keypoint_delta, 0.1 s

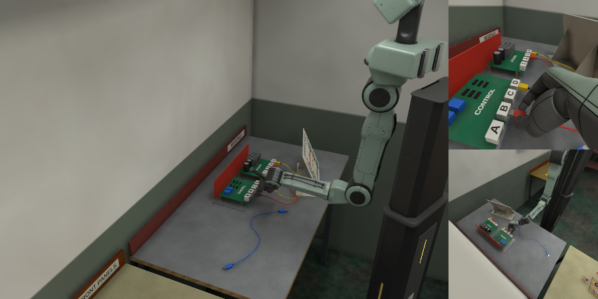R 153 1163 1715, -42 88 24, 49 0 87, 3, tips 19 41 148, 21 72 150, 8 54 76, -13 51 67. Base. Camera 1221, 0 48 88, 100 1 0

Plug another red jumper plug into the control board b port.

R498500501501500504497500496t501508497i501492498m500500500r500499501 B500500500
